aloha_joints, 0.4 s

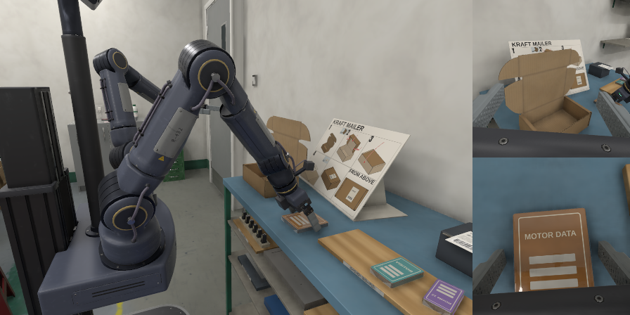R joints -7 31 -4 110 -65 18 56, 547 -191 19, 51 1 -86, 3 -100 0, 110. L joints 33 -7 -12 114 75 77 58, 411 317 302, 76 -64 -7, -64 -77 -2, 110. Torso joints 407. Base. Camera 104 -805 406, 33 91 -26, 94 -35 0
[0.576, -0.114, -0.211, 1.995, 1.309, 1.349, 1.011, 1.00, -0.118, 0.544, -0.066, 1.917, -1.141, 0.317, 0.986, 1.00, 0.407, 0.000, 0.000, 0.000]

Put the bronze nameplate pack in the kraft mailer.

[0.576, -0.114, -0.211, 1.994, 1.309, 1.349, 1.011, 1.00, -0.117, 0.544, -0.065, 1.916, -1.139, 0.319, 0.983, 0.60, 0.407, 0.000, 0.000, 0.000]
